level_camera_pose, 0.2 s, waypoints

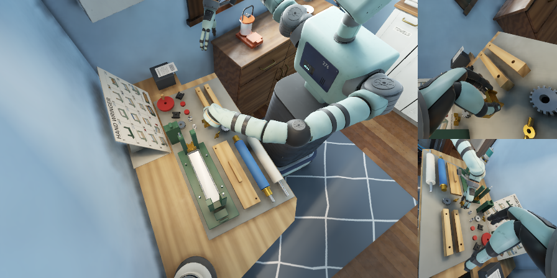R -29 560 762, 0 100 0, -43 0 -90, 81, tips 13 -10 103, 18 89 104, 3 90 105. L -40 795 509, -1 100 0, 41 0 -91, 28, tips 13 -19 105, 19 -59 105, 4 -60 106. Base. Camera 875, -5 89 45, 100 6 0
R493640440500600500457500410081t500500500i500500500m500500500 L490699377499600500541500409028t500500500i500500500m500500500 B500500500

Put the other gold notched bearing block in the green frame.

L490699377498600500548501412013t502473491i499517495m500511496
